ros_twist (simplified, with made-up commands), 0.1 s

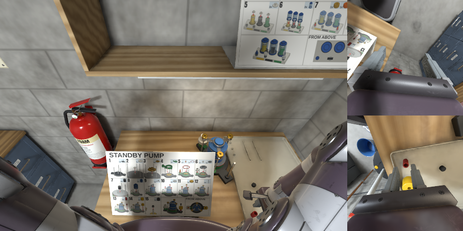R 201 -334 81, 1 0 -100, 100 2 1, 30. L 136 386 178, 0 -1 -100, -30 95 -1, 94. Base. Camera 22 1 770, 72 1 -69, 1 -100 0

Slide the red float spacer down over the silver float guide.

right_twist: {linear: {x: 0.001, y: 0.003, z: -0.024}, angular: {x: 0.00, y: 0.00, z: 0.00}}
right_gripper: {position: 0.030}
left_twist: {linear: {x: 0.000, y: 0.000, z: 0.000}, angular: {x: 0.00, y: 0.00, z: 0.00}}
left_gripper: {position: 0.094}
cmd_vel: {linear: {x: 0.000, y: 0.000}, angular: {z: 0.00}}
